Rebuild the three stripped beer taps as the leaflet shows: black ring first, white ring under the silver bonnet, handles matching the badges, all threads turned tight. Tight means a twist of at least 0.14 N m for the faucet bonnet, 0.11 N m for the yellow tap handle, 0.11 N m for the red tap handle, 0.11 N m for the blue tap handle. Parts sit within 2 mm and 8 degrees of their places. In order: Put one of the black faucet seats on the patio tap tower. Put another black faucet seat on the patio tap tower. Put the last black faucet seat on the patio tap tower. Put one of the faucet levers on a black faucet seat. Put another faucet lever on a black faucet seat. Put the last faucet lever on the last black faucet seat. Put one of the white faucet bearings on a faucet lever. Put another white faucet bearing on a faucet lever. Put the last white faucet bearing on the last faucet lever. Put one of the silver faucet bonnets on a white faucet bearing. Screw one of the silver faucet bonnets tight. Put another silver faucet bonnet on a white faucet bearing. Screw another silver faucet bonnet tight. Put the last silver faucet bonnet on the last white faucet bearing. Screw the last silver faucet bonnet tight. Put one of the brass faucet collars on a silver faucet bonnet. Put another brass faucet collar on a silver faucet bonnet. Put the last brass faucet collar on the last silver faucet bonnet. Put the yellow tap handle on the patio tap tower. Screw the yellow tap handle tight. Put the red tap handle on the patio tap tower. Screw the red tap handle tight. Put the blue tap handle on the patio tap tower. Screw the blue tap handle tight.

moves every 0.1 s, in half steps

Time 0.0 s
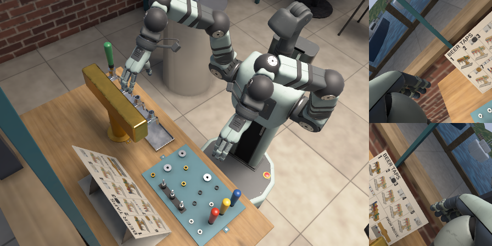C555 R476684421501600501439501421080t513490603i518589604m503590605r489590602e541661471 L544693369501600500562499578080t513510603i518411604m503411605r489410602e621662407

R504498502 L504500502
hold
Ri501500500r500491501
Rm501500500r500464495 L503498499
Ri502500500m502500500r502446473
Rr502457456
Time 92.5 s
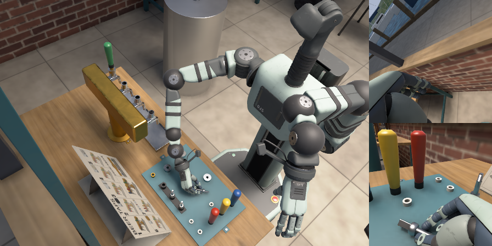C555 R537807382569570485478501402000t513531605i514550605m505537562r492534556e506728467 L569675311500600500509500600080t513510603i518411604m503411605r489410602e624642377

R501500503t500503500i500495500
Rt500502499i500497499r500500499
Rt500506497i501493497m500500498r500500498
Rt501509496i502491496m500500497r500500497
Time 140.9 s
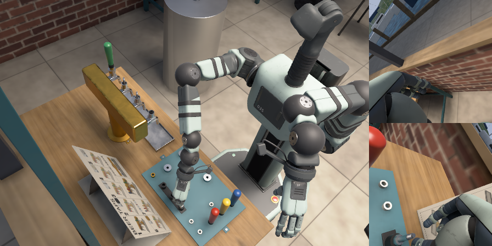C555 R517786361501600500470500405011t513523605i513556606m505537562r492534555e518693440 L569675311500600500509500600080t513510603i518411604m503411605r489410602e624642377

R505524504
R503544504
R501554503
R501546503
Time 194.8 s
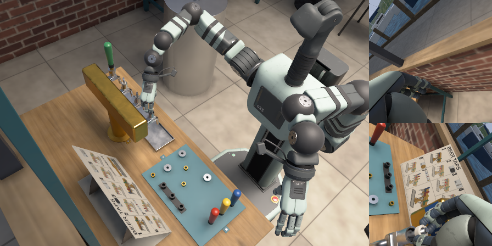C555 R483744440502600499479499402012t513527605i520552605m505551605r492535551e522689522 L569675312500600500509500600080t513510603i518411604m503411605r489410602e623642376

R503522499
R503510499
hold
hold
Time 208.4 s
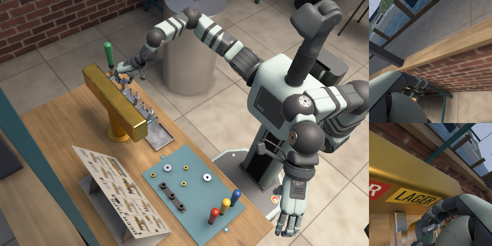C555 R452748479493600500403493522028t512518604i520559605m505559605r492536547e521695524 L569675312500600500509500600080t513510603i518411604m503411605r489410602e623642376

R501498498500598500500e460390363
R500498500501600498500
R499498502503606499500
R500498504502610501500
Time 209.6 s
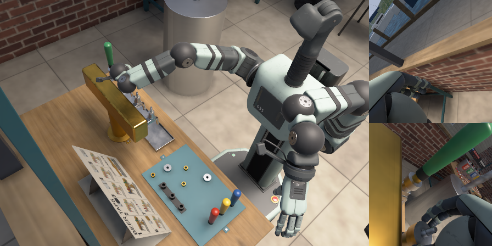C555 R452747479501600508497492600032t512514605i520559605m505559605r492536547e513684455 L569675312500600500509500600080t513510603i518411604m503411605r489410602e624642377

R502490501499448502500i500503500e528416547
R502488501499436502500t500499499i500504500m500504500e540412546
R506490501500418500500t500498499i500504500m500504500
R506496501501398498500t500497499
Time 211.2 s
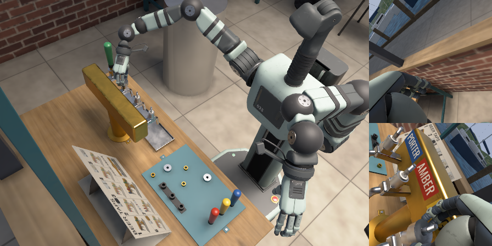C555 R452747479499600491477491403031t513516605i521559606m505558606r492534555e522675511 L568675312500600500509500600080t513510603i518411604m503411605r489410602e624642376

R504498500500496500500t500503499i499500500m500499499
Rt500509498i499498499m500497498r500500499
Rt501515497i499495498m500495497r500500497
R503498499500502500500t501515497i499493498m500493497
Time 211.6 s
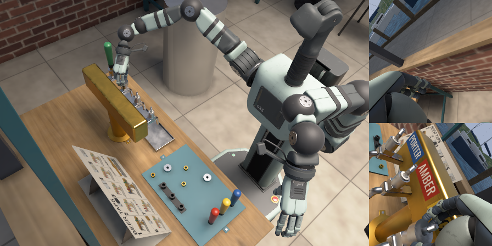C555 R452747479499600491478491403028t513518604i520560605m505559605r492534553e521676512 L569675312500600500509500600080t513510603i518411604m503411605r489410602e624642376

R504496497500530500500m500492498
R504496497500572500500i499493499m500493498r500500498
R505496498502600501500r500500498e541418451
R504498500502610501500r500500498e536418417
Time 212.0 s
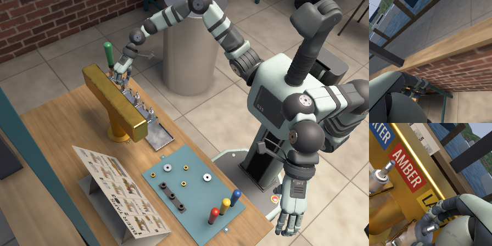C555 R452747479495600493429491430028t512518604i520559605m505558605r492534551e528664507 L569675312500600500509500600080t513510603i518411604m503411605r489410602e624642376

R503498499500614500500
R503498499500616500500r500500498
R503498499502616501500
R503498499502616501500
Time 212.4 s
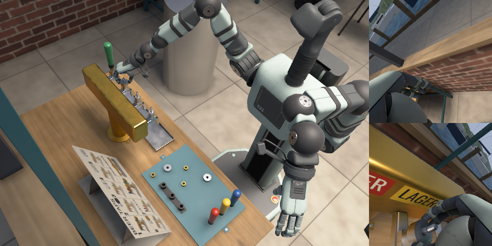C555 R452748479493600500401493510028t512518604i520559605m505558605r492534549e533653485 L569675312500600500509500600080t513510603i518411604m503411605r489410602e623642376

R503498499502616501500t503514497r500501499
R501498498500616500500
R500498500501616503500
R500498500501616503500r500501499
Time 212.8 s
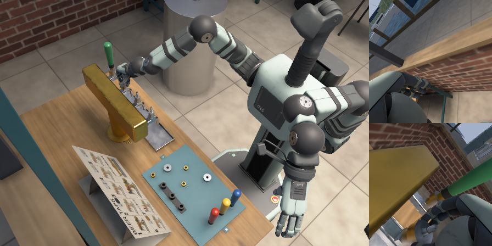C555 R452748479496600507443492582028t512518604i520559605m505558605r492535548e528659461 L569675311500600500509500600080t513510603i518411604m503411605r489410602e624642376

R499498502500614500500
R501498503500606500500t503513497m500494498
R500498500499574502500t501506499i500498499m500497499
R500498500499532502500t500501500i500501500m500501500r500499501
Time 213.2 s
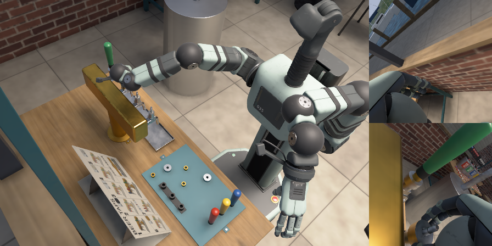C555 R452748479501600508504492600029t511518604i520559605m505559605r492536547e518679449 L569676311500600500509500600080t513510603i518411604m503411605r489410602e624642376

R501494503500498500500t501499500
R503492504498474499500t501499500i500501500
R503490504498450499500t501499500m500501500
R504488502500430500500t500498500i500502500m500502500
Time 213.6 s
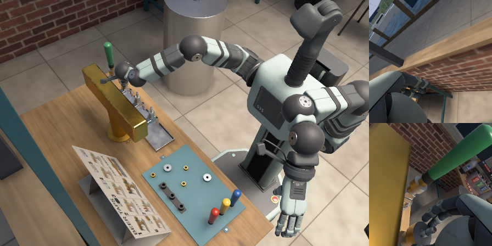C555 R452746479499600508478492597033t512515604i520560605m505560605r492535548e521672452 L569675311500600500509500600080t513510603i518411604m503411605r489410602e624642376

R504488502500410500500t500496500i500505500m500505500r500500501
R504494502500394500500m500505500r500499504
R504498502500386500500t501499500r500499505
R502500501498386499500r500499505
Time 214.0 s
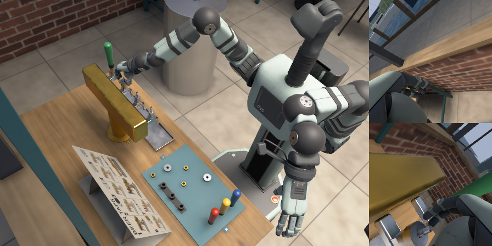C555 R452745478494600504415493552040t512512604i520565605m505565605r492534552e531655467 L569675312500600500509500600080t513510603i518411604m503411605r489410602e624642376

R502500501498386499500r500500503e520474610
R501500503499386502500r500500502
R499498502499386502500
R499498502500384500500
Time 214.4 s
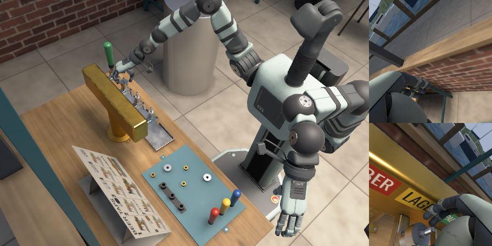C555 R452745478493600496405492469040t513513604i520565605m505565605r492533555e534653492 L569675312500600500509500600080t513510603i518411604m503411605r489410602e623642376

R499500502500384500500
R499504502500384500500t500501500m500499500
R501508503500392500500t500504500i499496500m500496500
R504508502500406500500t500508500i499493500m500493500
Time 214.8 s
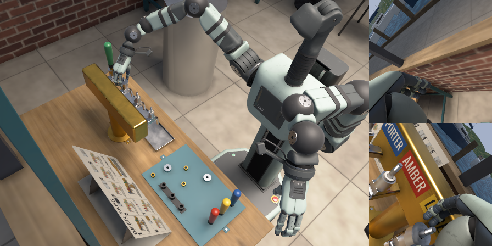C555 R452746478497600492452491413038t513513604i520564605m505564605r492533555e525668506 L569675312500600500509500600080t513510603i518411604m503411605r489410602e623642376

R503506504500440500500t500501500i500490500m500490500
R503502504500476500500t500502500i500501500m500500499
Rt500507499i500500499m500501499r500501499
Rt501513498i499498499m500499499r500500497
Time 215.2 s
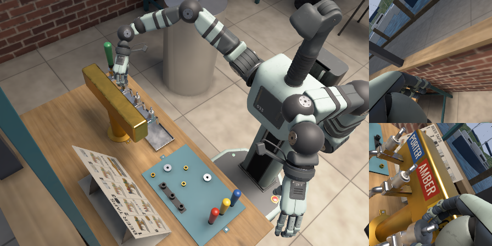C555 R452747479499600491478491403031t513517604i520560605m505560605r492534554e520676509 L569675312500600500509500600080t513510603i518411604m503411605r489410602e624642376

Ri499496499m500497499
Rt501510498i500495499m500495499r500500498
R504498497500514500500t501508498r500500498
R504496495500550500500r500500498
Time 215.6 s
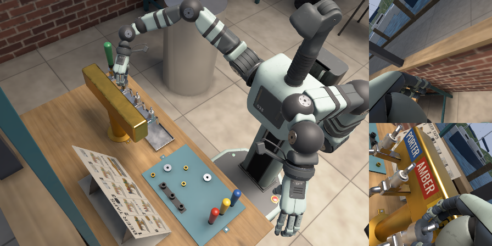C555 R452748479499600491469491405029t512518604i520560605m505559605r492534551e521675509 L569675312500600500509500600080t513510603i518411604m503411605r489410602e623642376

R504496497500586500500t501509498r500500498
R505496498502606501500t502512498r500500498
R504496500502614501500t503514498i499496500r500500498e541426424
R504498500502616501500t503515497i499495499m500495498r500501498
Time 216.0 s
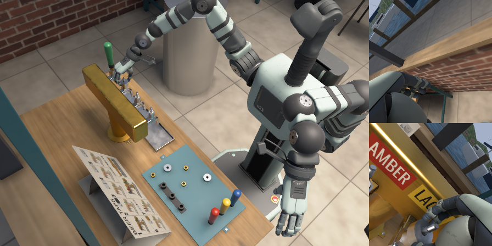C555 R452748479494600495410493456028t512518604i520560605m505559605r492534549e530658498 L569675312500600500509500600080t513510603i518411604m503411605r489410602e623642376

R504498497501616503500
R502498496501616503500i499494499
R501498498500616500500r500501499
R501498498502618501500
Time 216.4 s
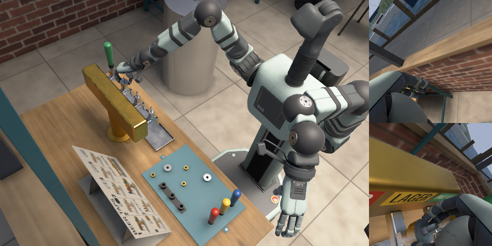C555 R452748479494600502409494540028t512518604i520559605m505559604r492535547e532653474 L569675311500600500509500600080t513510603i518411604m503411605r489410602e623642376

R499498497501618503500
R498498499501618503500
R499498502502616501500
R499498502502610501500
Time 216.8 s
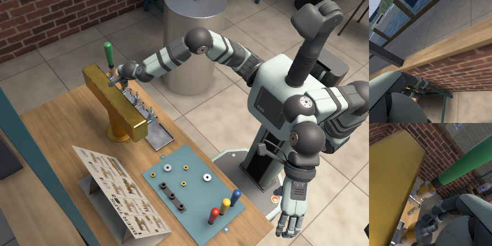C555 R452748479499600508471492596028t511518604i520559605m505558604r492535547e525666454 L569676311500600500509500600080t513510603i518411604m503411605r489410602e624642376

R500498500501594503500t503510498i499497499m500497499
R500498500499554502500t501503500i500499500m500499500
R502498501500516500500t501500500i500501500m500501500
R504494502500488500500t501499500
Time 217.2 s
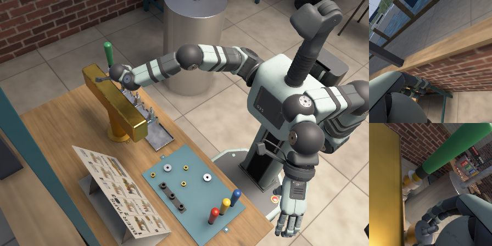C555 R452747479501600508502492600031t510516604i520560605m505560605r492535547e518679448 L569675312500600500509500600080t513510603i518411604m503411605r489410602e624642377

R504492502500464500500i500501500m500501500
R502488501500440500500t501500500i500502500m500501500
R504488502500420500500t500497500i500504500m500504500
R504492502498402499500t500496500i500504500e546420551
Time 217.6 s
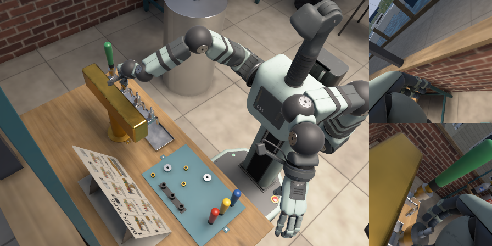C555 R452746479497600507454492588036t511514605i520563605m505562605r492535547e525665455 L569675311500600500509500600080t513510603i518411604m503411605r489410602e624642376

R504496502498390499500
R504500500497386501500t501499500i500502500m500502500r500499503
R503500499499384502500r500498505
R500500500499384502500t501501500r500498505
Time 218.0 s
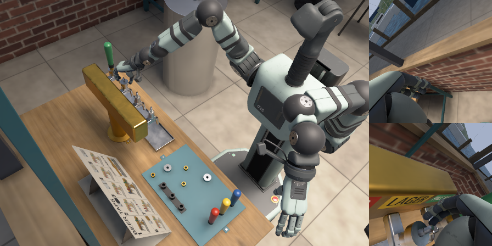C555 R452746478493600501403493522040t512512604i520565605m506565605r492534551e533652473 L569675312500600500509500600080t513510603i518411604m503411605r489410602e624642376

R499498502500386500500r500499505
R500498504500386500500m500501501
R500500504500384500500
R499502502500382500500r500501501
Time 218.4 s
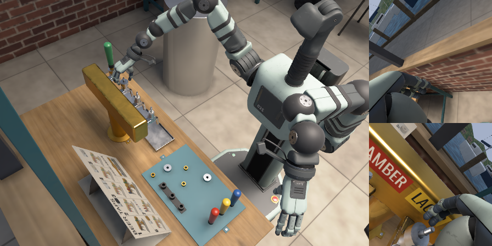C555 R452746478494600494421492440040t512513604i520565605m506566606r492533555e531657497 L569675312500600500509500600080t513510603i518411604m503411605r489410602e623642376

R500504500500386500500t500503500i500498500m500497500
R502508501500400500500t500506500i500494500m500494500r500500501
R504510502500422500500t500509500i500491500m500491500
R503504504500458500500t500499500i500495500m500494500
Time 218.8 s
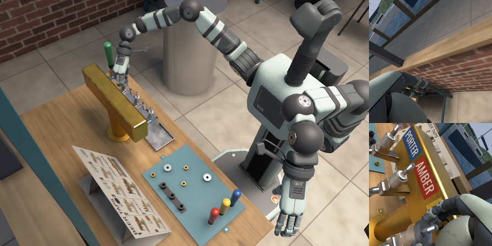C555 R452748479499600492476491403030t513517605i520560605m506559606r492534556e521673507 L569675312500600500509500600080t513510603i518411604m503411605r489410602e624642376

Rt500498500m500494500
Rt500504499i499497499m500498499
Rt501511498i499495499m500496498r500500498
R504500500500512500500t501517497i499493499m499493497
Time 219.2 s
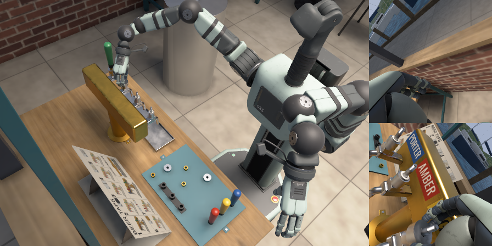C555 R452748479499600492476492403029t513517604i520559605m506558605r492534555e520676508 L569675312500600500509500600080t513510603i518411604m503411605r489410602e624642376

R505498498500550500500t501512498i500494499m500494498r500500497
R505498498500586500500t501509498m500495498
R504498500500606500500r500500498
R504498500500614500500t502511498r500500498
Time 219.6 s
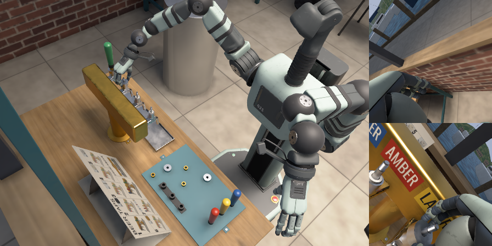C555 R452748478495600493422492438028t511517604i521558605m505558605r492534552e527662501 L569675312500600500509500600080t513510603i518411604m503411605r489410602e624642376

R504498500502616501500t503513498m500494498r500500498
R504498500502616501500t503514497i498493498r500500498
R503498499502616501500m500493497r500500498
R504498497502616501500i498492498r500500498
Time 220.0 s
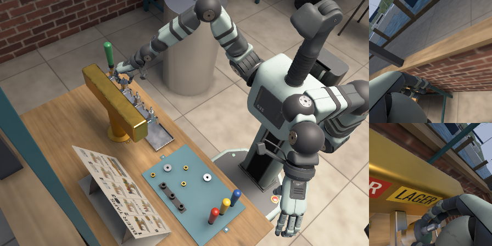C555 R452748479493600501402493520028t512518604i520559605m506558605r492534549e532653480 L569675312500600500509500600080t513510603i518411604m503411605r489410602e623642376

R502498496502616501500m499493498r500501498
R501498498501616503500t503513497
R501498498501616503500
R500498500500616500500
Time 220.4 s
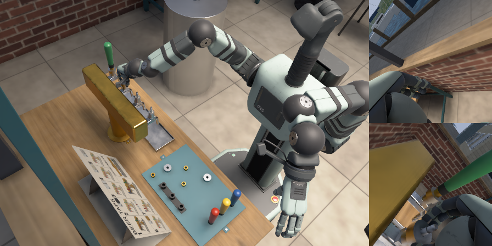C555 R452748479497600507453492588028t512517604i520558605m505557605r492535548e527661458 L569675311500600500509500600080t513510603i518411604m503411605r489410602e624642376

R500498500500610500500t503515497m500495498r500501499
R501498498500592500500t502510499i500496499m500497499
R501500498499552502500t501503500i500499500m500499500r500500501
R501498498499514502500t501500500i500501500m500501500r500499501
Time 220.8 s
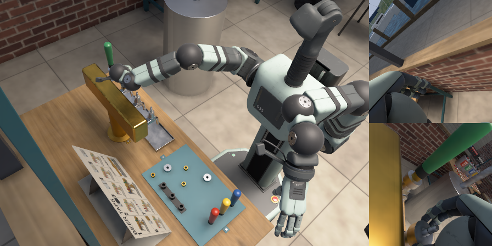C555 R452748479501600508505492600029t511516604i520559605m505558605r492535548e519679449 L569676311500600500509500600080t513510603i518411604m503411605r489410602e624642376

R502494501498486499500t501499500i500501500
R502492501499464497500t501499500i500501500m500501500
R502490501500440500500i500501500
R504488500500418500500t500497500i500504500m500503500
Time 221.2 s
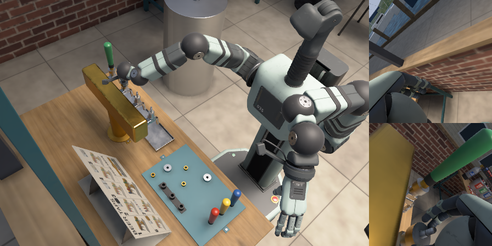C555 R452746479498600508471492595033t512514604i520560605m505559605r492534548e522670452 L569676311500600500509500600080t513510603i518411604m503411605r489410602e624642376

R504492500498400499500t500496500i500505500m500504500
R504496502498390499500
R504500502500386500500t500499500m500504500r500499504
R502500501499386502500t500502500i500501500r500499505
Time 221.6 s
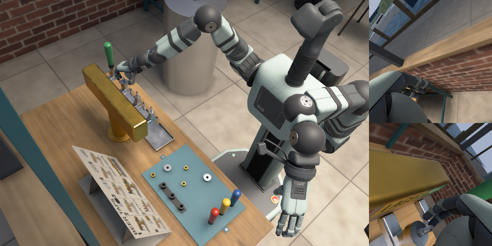C555 R452746478494600503410493542040t512511604i520565605m505564605r492534550e532654468 L569675312500600500509500600080t513510603i518411604m503411605r489410602e624642376

R499500502497386501500i500501500r500499505
R499498502498384499500r500500504
R501498503500384500500
R501500503499384502500m501501500
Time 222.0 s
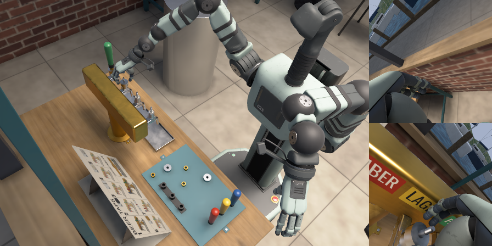C555 R452746478494600495409492458039t512513604i520565605m505565606r492533555e533654494 L569675312500600500509500600080t513510603i518411604m503411605r489410602e624642376

R499502502499384502500
R500504500500386500500t500503500i500498500m500497500
R502508501500400500500t500506500i500494500m500493500
R503510504500422500500t500509500i500491500m500490500
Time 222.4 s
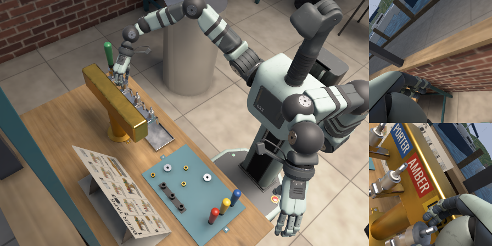C555 R452747479498600491466491406033t513515605i520562605m505561606r492533555e523670507 L569675312500600500509500600080t513510603i518411604m503411605r489410602e623642376

R503504504500458500500t500499500i500495500m500494500
R504498500t500498500i500497500m500499500
Rt500505499m500497498
Rt501512498i499495499m500495498r500500498
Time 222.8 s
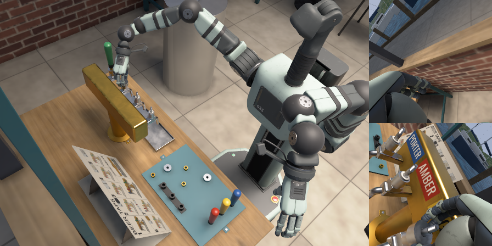C555 R452748479499600491477491403030t512516605i520559606m505558605r492533555e520676509 L569675311500600500509500600080t513510603i518411604m503411605r489410602e624642376

R504500500500512500500t501517496i499493498m500493497
R503498499500550500500t502515497r500500497
R504498497500588500500t502515497i499492498m499491497
R505498498502606501500m499492498r500500498
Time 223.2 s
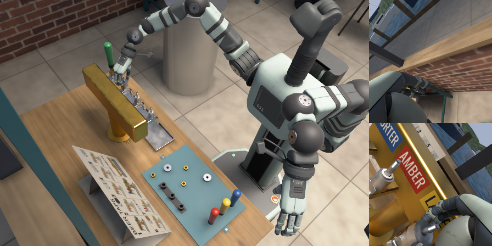C555 R452748479496600492437491423028t512517604i520558605m505558605r492533552e525666505 L569675312500600500509500600080t513510603i518411604m503411605r489410602e624642376

R504498500502612501500r500500498e539428424
R504498500502616501500
R504498500502616501500t503515497r500500498
R503498499500616500500
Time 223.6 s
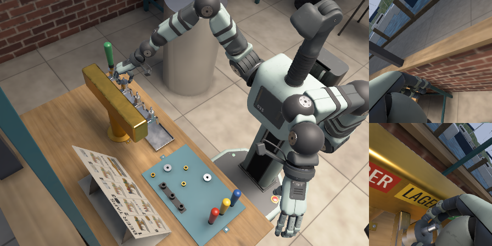C555 R452748479493600499400493498028t512518604i520558605m505558605r492533550e532653486 L569676311500600500509500600080t513510603i518411604m503411605r489410602e624642376

R503498499500616500500r500501498
R503498499502616501500
R501498498502616501500
R501498498501618503500
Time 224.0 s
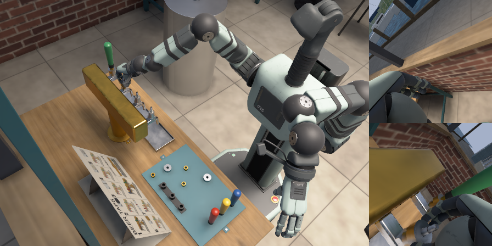C555 R452748479496600505427493568028t512517605i520558605m505557605r492534548e529658461 L569676311500600500509500600080t513510603i518411604m503411605r489410602e624642376

R500498500501616503500r500501499
R499498502502608501500
R500498500500590500500t501510498i499495499m500495498
R502500501499554502500t501503500i500499500m500499500r500499500
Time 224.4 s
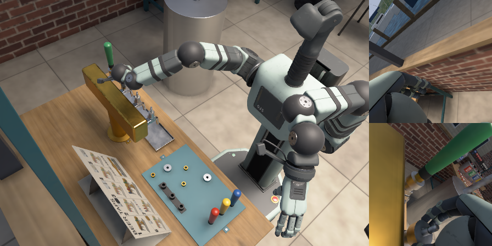C555 R452748479501600508502492600028t511517604i520558605m505558605r492535547e519677449 L569676311500600500509500600080t513510603i518411604m503411605r489410602e624642376

R502498501499514502500t501500500i500501500m500501500r500499501
R504494502500484500500t501499500
R503492504501464498500t501499500i500501500
R501488503500440500500i500501500m500501500
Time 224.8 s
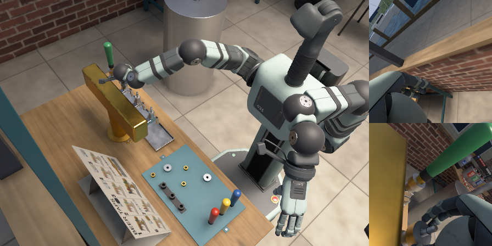C555 R452747479500600509486492599032t512515605i520560605m505559606r492534548e520675450 L569675312500600500509500600080t513510603i518411604m503411605r489410602e624641376

R502488501498418499500t500496500i500504500m500504500
R504492502498402499500t501495500i500506500m500507500r500500503e547422550
R504496502500390500500t501497500r500499505
R504498502500386500500t501500500
